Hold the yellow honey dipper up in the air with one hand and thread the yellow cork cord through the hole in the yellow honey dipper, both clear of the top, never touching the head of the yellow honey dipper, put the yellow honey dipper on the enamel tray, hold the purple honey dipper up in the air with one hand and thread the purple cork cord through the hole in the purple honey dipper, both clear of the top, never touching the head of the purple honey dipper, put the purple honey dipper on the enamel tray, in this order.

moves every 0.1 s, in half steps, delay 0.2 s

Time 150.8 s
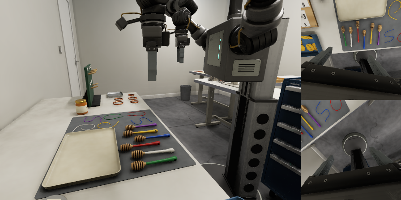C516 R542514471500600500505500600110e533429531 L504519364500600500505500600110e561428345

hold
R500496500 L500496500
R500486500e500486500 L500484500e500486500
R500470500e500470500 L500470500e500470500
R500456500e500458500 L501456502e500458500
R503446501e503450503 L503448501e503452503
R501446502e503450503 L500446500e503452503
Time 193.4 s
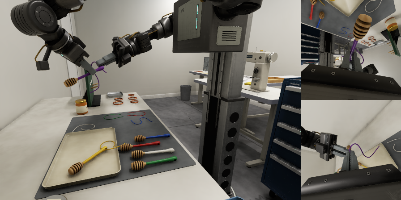C516 R453512399426538444479565573001e459493499 L451518391533566567426474562009e493449366

hold
hold
hold
hold
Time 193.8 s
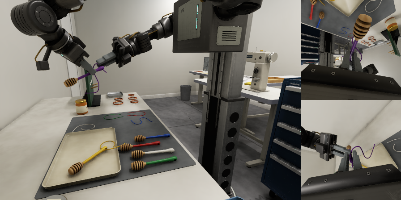C516 R453512399426538444479565573027e459493499 L451518391533566567426474562009e493449366

hold
hold
R507504497499500496500
R514510492495502493500
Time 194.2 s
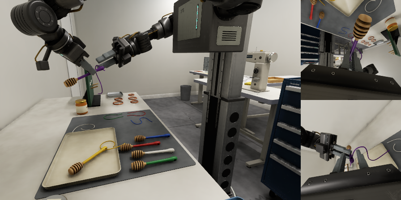C516 R453512399426538444479565573033e459493499 L451518391533566567426474562009e493449366

R522518485492502490500
R526522479492502490500
R526524479
R517522483
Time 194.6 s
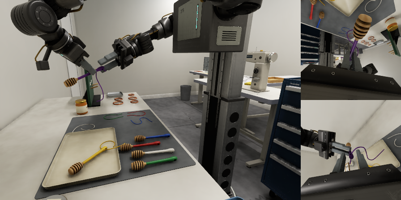C516 R457515396428540443484570570033e461494496 L451518391533566567426474562009e493449366

R508514488
hold
hold
hold
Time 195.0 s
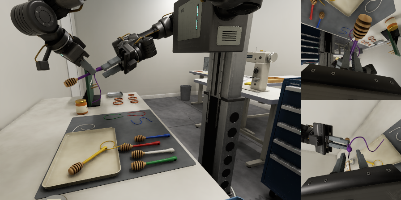C516 R459518393428540443484570569033e461493493 L451518391533566567426474562009e493449366

hold
hold
R502500499500500500467
hold
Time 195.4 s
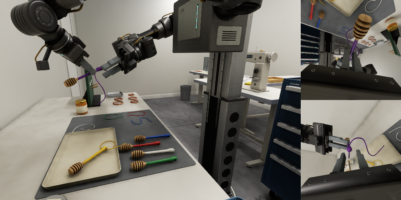C516 R459518393428540443484570570033e461493493 L451518391533566567426474562009e493449366

R500500500
hold
hold
hold
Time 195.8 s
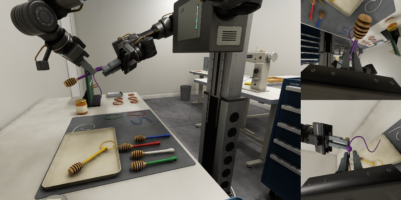C516 R459518393428540443484570569002e462493493 L451518391533566567426474562009e493449366

R502500499
R509508496
R519516488
R530522482
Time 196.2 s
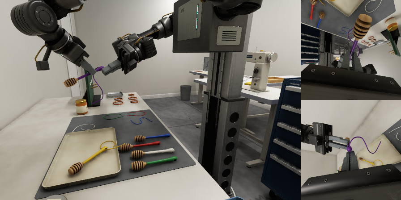C516 R460519393428540443484570570001e462493492 L451518391533566567426474562009e493449366

R536526477
R538530477499498498500
R538532477
R537530479
